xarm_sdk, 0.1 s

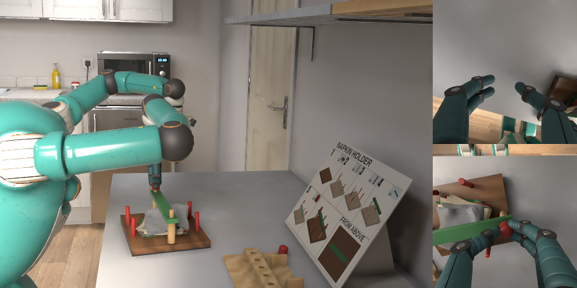R 395 72 121, 2 8 -100, 1 100 8, 11, tips 0 -14 144, 12 13 146, -12 15 146. L 471 290 144, -1 0 -100, 26 -97 -1, 34, tips 0 26 146, 12 -25 147, -12 -25 146. Base. Camera 295 -1336 559, 19 96 -22, 98 -19 3
right.set_servo_cartesian([394.6, 72.1, 121.5, 175.4, 0.9, 179.1])
right.set_gripper_position(75)
right.move_thumb(0.0, -14.1, 143.8)
right.move_index(11.5, 13.4, 145.6)
right.move_middle(-11.5, 14.9, 146.1)
left.set_servo_cartesian([470.9, 289.6, 144.3, -179.7, 0.5, 15.1])
left.set_gripper_position(228)
left.move_thumb(0.0, 26.0, 145.5)
left.move_index(11.5, -24.9, 146.7)
left.move_middle(-11.5, -25.0, 146.3)
base.move(0.0, 0.0, 0.0)

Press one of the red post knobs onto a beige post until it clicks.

right.set_servo_cartesian([394.6, 72.5, 120.3, 175.7, 0.8, 179.1])
right.set_gripper_position(0)
right.move_thumb(0.0, 11.3, 128.8)
right.move_index(11.5, -8.0, 135.7)
right.move_middle(-11.5, -7.5, 135.7)
left.set_servo_cartesian([471.3, 289.8, 144.1, -179.7, 0.5, 15.1])
left.set_gripper_position(230)
left.move_thumb(0.0, 26.3, 145.3)
left.move_index(11.5, -24.7, 146.8)
left.move_middle(-11.5, -25.2, 146.2)
